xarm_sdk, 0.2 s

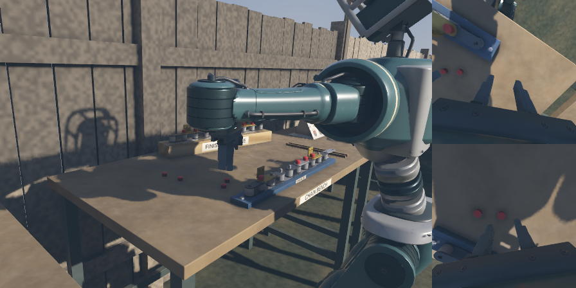R 489 82 63, -1 -1 -100, 72 -69 1, 40. L 358 257 141, 0 0 -100, -30 95 0, 40. Base. Camera -188 912 417, 65 -72 -25, -74 -67 3
right.set_servo_cartesian([488.6, 81.7, 63.4, 179.7, 0.8, 46.3])
right.set_gripper_position(311)
left.set_servo_cartesian([358.4, 257.3, 141.3, -179.9, 0.2, -162.7])
left.set_gripper_position(309)
base.move(0.0, 0.0, 0.0)

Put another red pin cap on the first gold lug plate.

right.set_servo_cartesian([494.7, 89.2, 51.3, 179.8, 0.2, 45.0])
left.set_servo_cartesian([360.0, 268.8, 144.3, -179.7, 0.2, -158.0])
